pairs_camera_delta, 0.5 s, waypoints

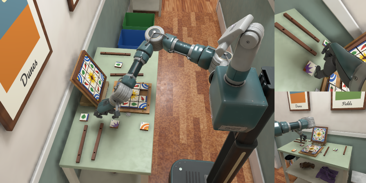R -154 139 1293, 8 63 77, -99 0 11, 32, tips 15 15 108, 16 79 109, 6 44 74, -10 40 66, -21 39 60. Base. Camera 1105, 0 -67 -74

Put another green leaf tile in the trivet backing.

position x=-130 y=-13 z=+40 rotation rx=+6.6 ry=-3.2 rz=+1.5 thumb thumb_x=+0 thumb_y=+0 thumb_z=+0 index index_x=+0 index_y=+0 index_z=+0 middle middle_x=+0 middle_y=+0 middle_z=+0 ring ring_x=+0 ring_y=+0 ring_z=+0 little little_x=+0 little_y=+0 little_z=+0 | base forward=+0 left=+0 turn_left=+0.0
